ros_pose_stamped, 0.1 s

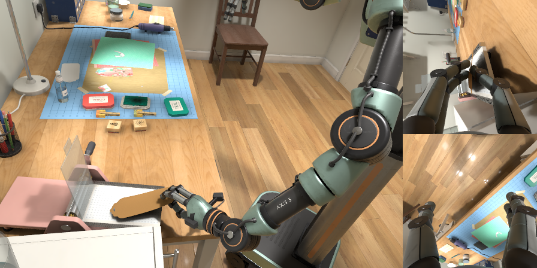R 656 -236 1078, 0 0 -100, 0 100 0, 126, tips 0 -75 146, 12 74 147, -12 74 147. L 333 601 855, 93 -11 -35, -35 4 -94, 0, tips 0 8 147, 12 -7 148, -12 -7 148. Camera 52 1000 1508, 36 -67 -65, -81 -57 13
right_pose: {position: {x: 0.6565, y: -0.2363, z: 1.0776}, orientation: {x: 0.000, y: -1.000, z: 0.001, w: 0.001}}
right_gripper: {position: 0.1261}
right_thumb: {thumb_x: 0.0000, thumb_y: -0.0749, thumb_z: 0.1456}
right_index: {index_x: 0.0115, index_y: 0.0736, index_z: 0.1467}
right_middle: {middle_x: -0.0115, middle_y: 0.0736, middle_z: 0.1467}
left_pose: {position: {x: 0.3330, y: 0.6010, z: 0.8546}, orientation: {x: -0.547, y: 0.613, z: -0.426, w: 0.379}}
left_gripper: {position: 0.0000}
left_thumb: {thumb_x: 0.0000, thumb_y: 0.0075, thumb_z: 0.1468}
left_index: {index_x: 0.0115, index_y: -0.0070, index_z: 0.1482}
left_middle: {middle_x: -0.0115, middle_y: -0.0066, middle_z: 0.1480}

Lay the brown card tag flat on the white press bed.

right_pose: {position: {x: 0.6563, y: -0.2369, z: 1.0775}, orientation: {x: 0.000, y: -1.000, z: 0.000, w: 0.001}}
left_pose: {position: {x: 0.3322, y: 0.6018, z: 0.8258}, orientation: {x: -0.558, y: 0.624, z: -0.406, w: 0.367}}
left_thumb: {thumb_x: 0.0000, thumb_y: 0.0025, thumb_z: 0.1449}
left_index: {index_x: 0.0115, index_y: -0.0015, index_z: 0.1465}
left_middle: {middle_x: -0.0115, middle_y: -0.0023, middle_z: 0.1466}
